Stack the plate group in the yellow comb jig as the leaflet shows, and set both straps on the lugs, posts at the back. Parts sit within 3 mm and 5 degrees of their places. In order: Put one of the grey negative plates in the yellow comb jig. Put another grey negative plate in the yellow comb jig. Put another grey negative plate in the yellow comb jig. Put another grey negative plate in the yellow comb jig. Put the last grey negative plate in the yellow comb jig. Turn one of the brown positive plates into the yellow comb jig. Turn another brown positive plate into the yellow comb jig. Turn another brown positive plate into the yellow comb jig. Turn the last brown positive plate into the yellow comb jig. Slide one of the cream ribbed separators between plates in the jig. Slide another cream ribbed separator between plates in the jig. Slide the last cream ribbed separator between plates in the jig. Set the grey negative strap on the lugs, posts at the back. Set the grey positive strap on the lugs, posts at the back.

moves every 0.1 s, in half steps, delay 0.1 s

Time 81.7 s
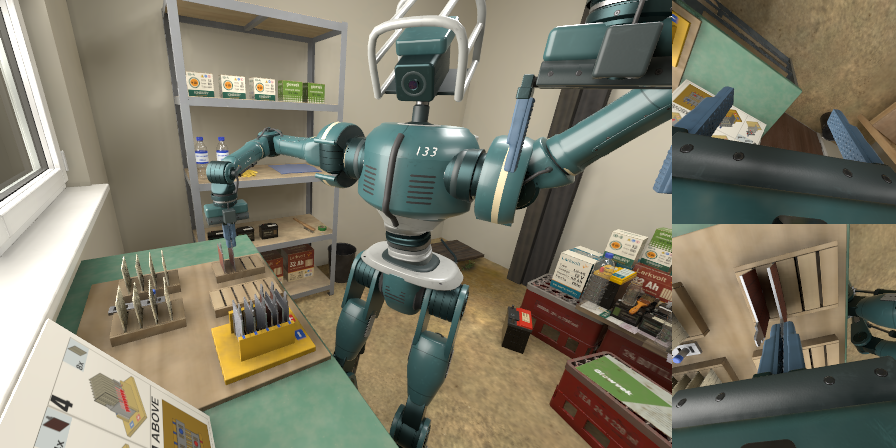C521 R429600454505600503586494551003e447535524 L562518326499600500581500441110e628480359

R506382489501488502500
R512378477500466500500
R519392463500440500500
R524412455500418500500
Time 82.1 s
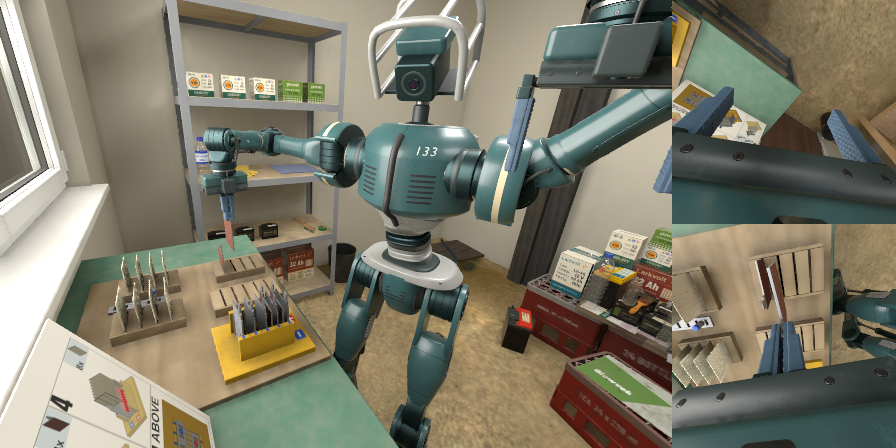C521 R431576450504600503577495564003e443534520 L563518326499600500581500441110e628480359

R527434447500406500500
R530454439500402500500e459484433
R533472435500402500500e464480433
R533486435498402501500e468480433
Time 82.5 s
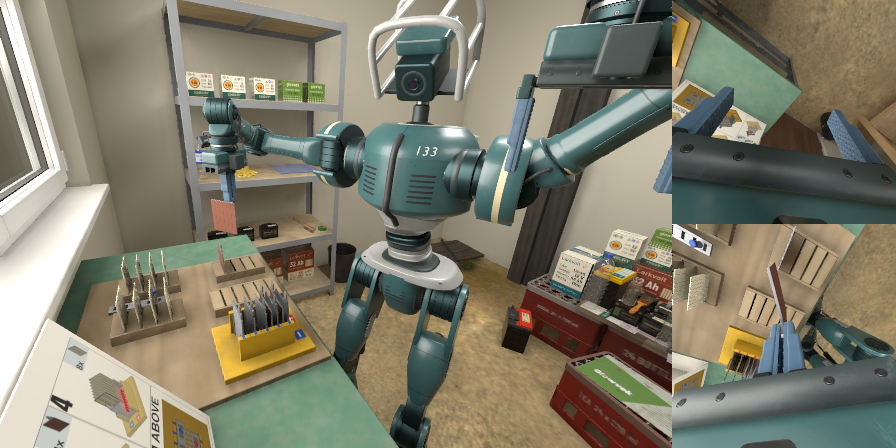C521 R436563439502600504519496598003e434531506 L563517326499600500581500441110e629480359

R531494436498402501500e472486438
R531498436499402498500e474490437
R532500438499402498500e479488437
R532500438498402501500
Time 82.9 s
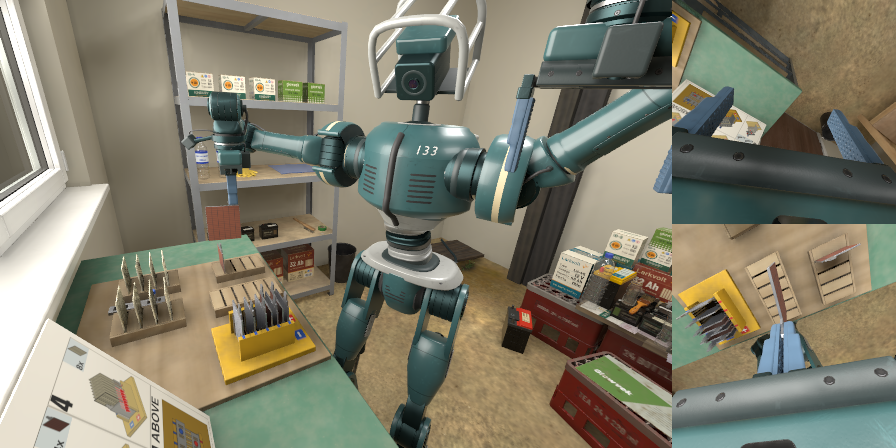C521 R443562425500600504449497586003e428528492 L563518326499600500581500441110e628480359

R531500436498402501500
R532500433499402498500
R533500431499402498500
R534500428499402498500
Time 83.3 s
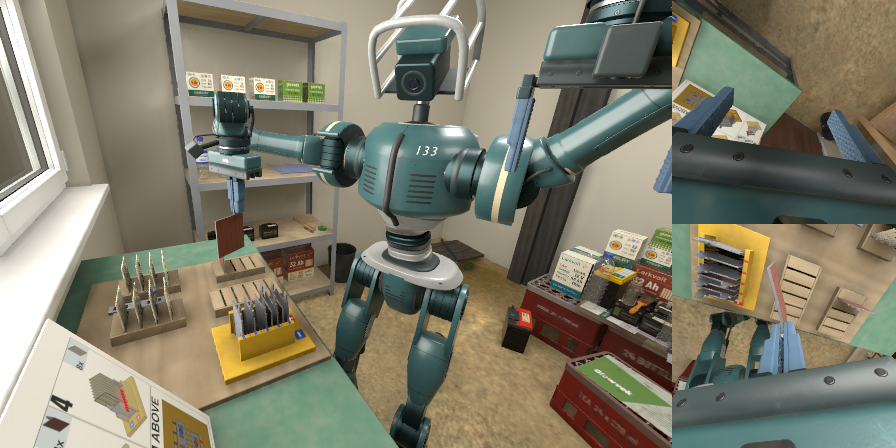C521 R450562411499600503405499531003e426527476 L563518326499600500581500441110e628480359

R537506425500402500500
R541512419500404500500e504500411
R536526427499422498500e508502424
R525542447497452499500
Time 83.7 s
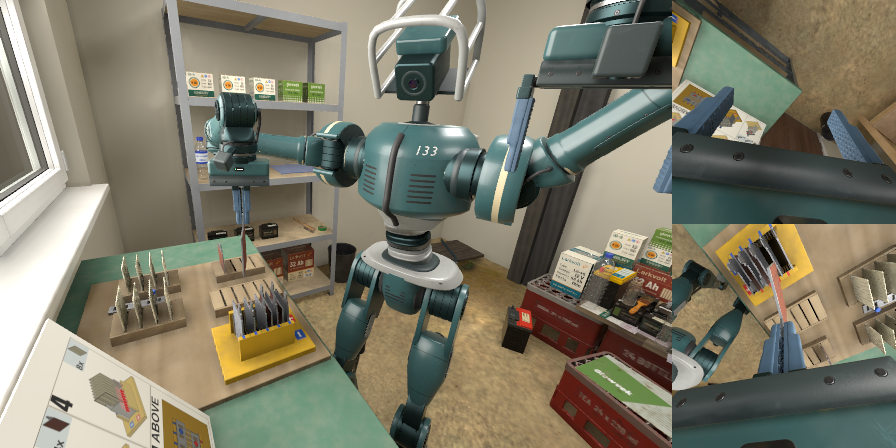C521 R458564395499600502407500463003e426527458 L563518326499600500581500441110e628480359

R514564472497478499500
R504584489
R501584497
R501566502
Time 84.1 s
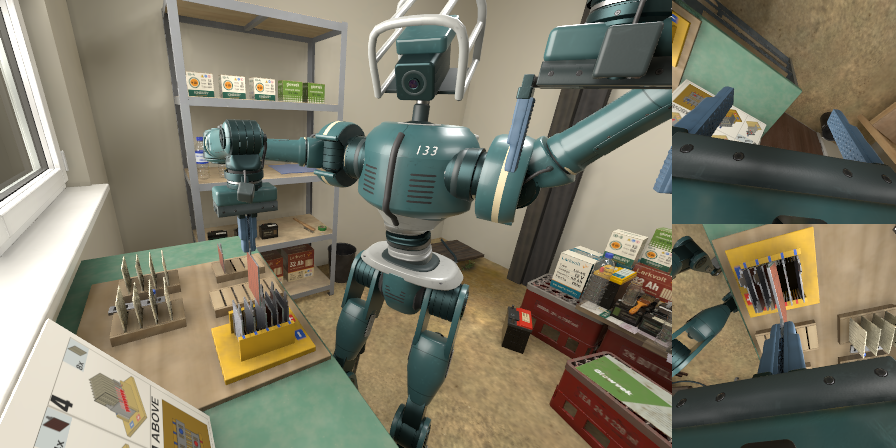C521 R460579390500600502414501449003e426534455 L563518326499600500581500441110e629480359

R501540502
hold
hold
R500498500
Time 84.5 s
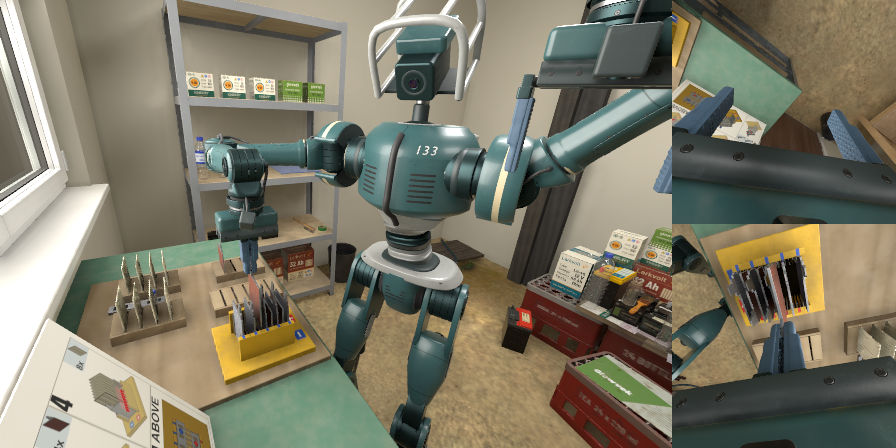C521 R460586390500600501414500449003e426537456 L563518326499600500581500441110e629480359

hold
R498502501
R498504501
R499510503
R499516503
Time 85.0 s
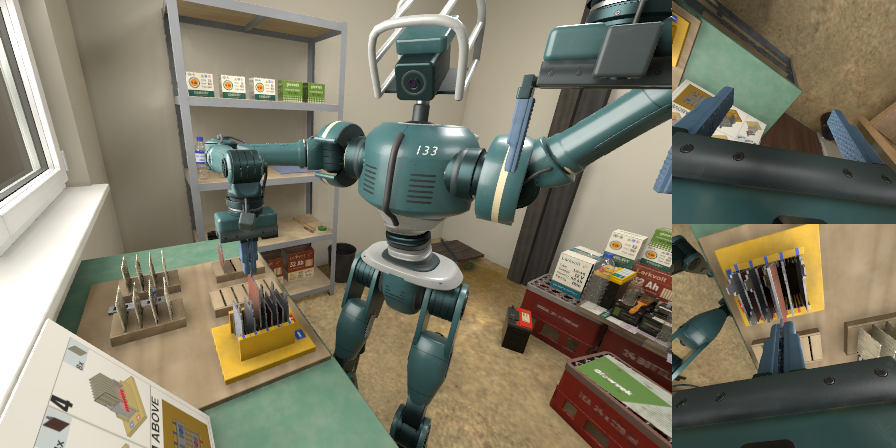C521 R460587390500600501414500449003e426537456 L563518326499600500581501441110e629480359

R500528500
R500538500
R500544500
R500546500
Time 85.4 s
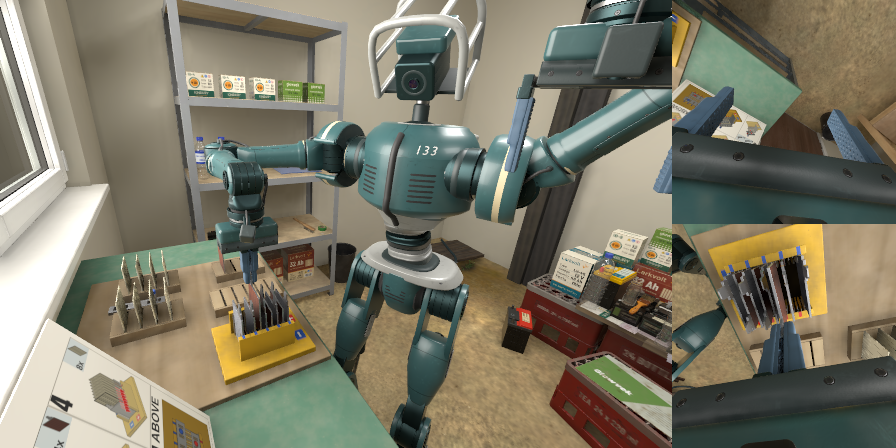C521 R460595390500600501414501449003e426540457 L563518326499600500581500441110e629480359

R500540500
R500532500
R500520500
hold
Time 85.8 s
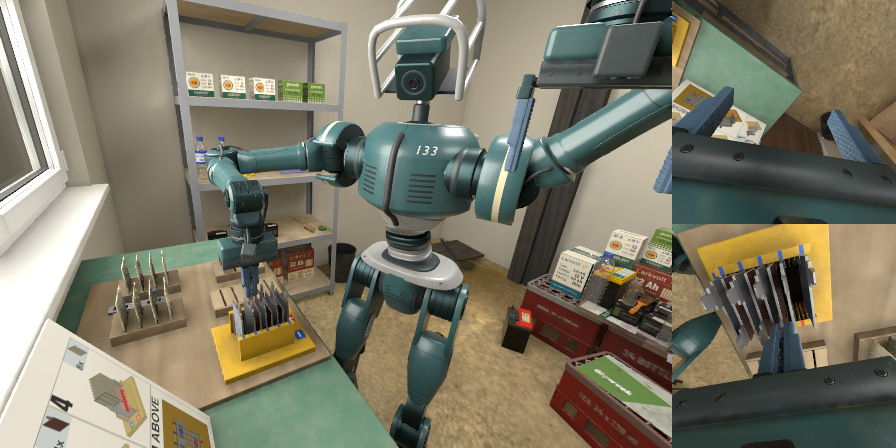C521 R460602390500600501414500449003e427544457 L563518326499600500581500441110e629480359

hold
R500502500500500500513
hold
hold
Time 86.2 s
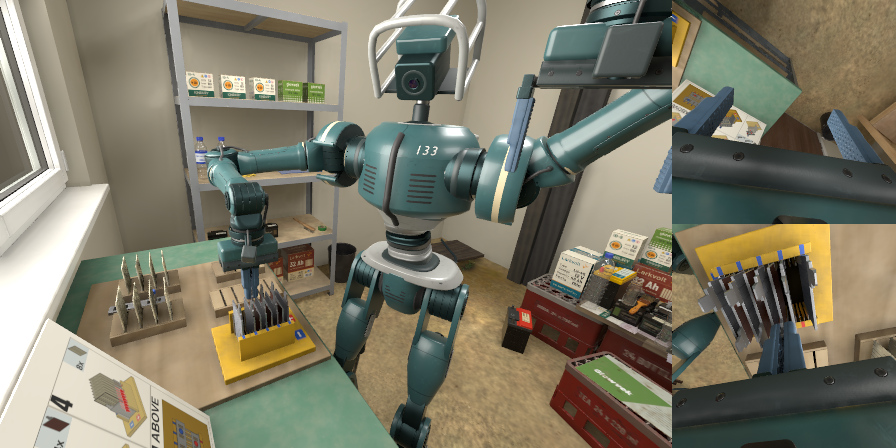C521 R460602390500600502414500449012e427544457 L563518326499600500581500441110e629480359

hold
R500494500
R500472500
R499446503500502500500
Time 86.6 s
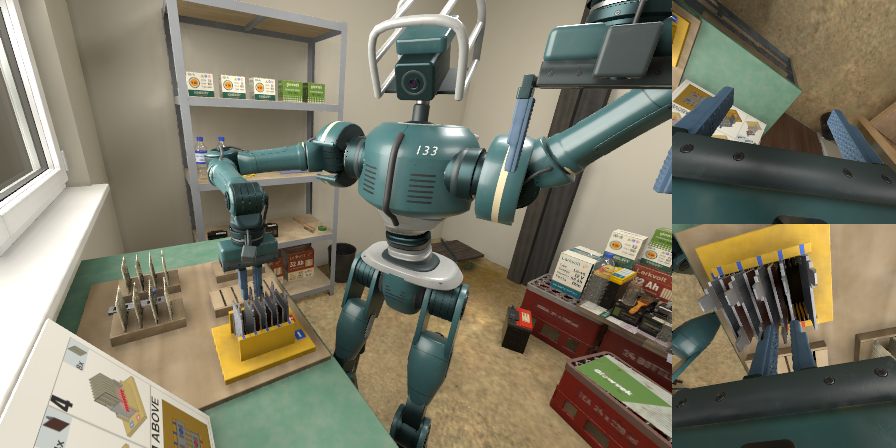C521 R460600390500600501414500449016e427543457 L563518326499600500581500441110e629480359

R492434517500512500500
R480434533500530500500e492462536
R465452555500560500500e493470562
R456470570500588500500
